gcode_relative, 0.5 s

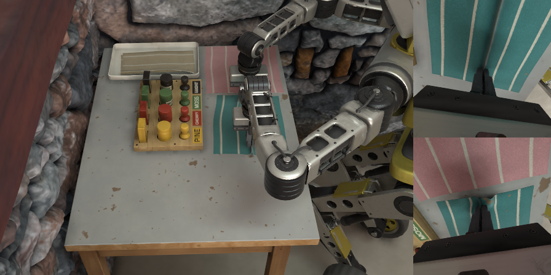R 426 139 14, 0 0 -100, -82 -57 0, 3. L 326 288 14, 0 0 -100, -83 -56 0, 2. Base. Camera -52 1102 1004, 37 -57 -74, -84 -54 0

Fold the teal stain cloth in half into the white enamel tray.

T1 G91 G1 X0.3 Y-0.4 Z47.5 A0.0 B0.0 C0.0 S4.9
T2 G91 G1 X-0.3 Y0.5 Z47.8 A0.0 B0.0 C0.0 S1.0
